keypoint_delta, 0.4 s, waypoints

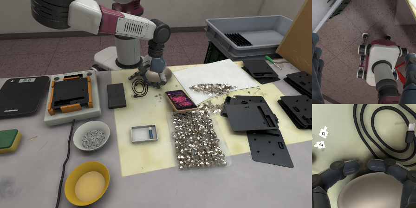R 0 489 588, -7 99 -10, -86 -1 50, 10, tips 0 -15 128, 23 102 129, 0 13 131, -23 101 130. L 337 166 993, 0 100 0, -57 0 -82, 126, tips 0 76 145, 23 -74 147, 0 -74 147, -23 -74 147. Camera 489, 3 72 70, 100 -4 0

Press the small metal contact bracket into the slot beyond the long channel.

R500502500505499497497499501t500499501i500500500m500500500r500500498 L500500500
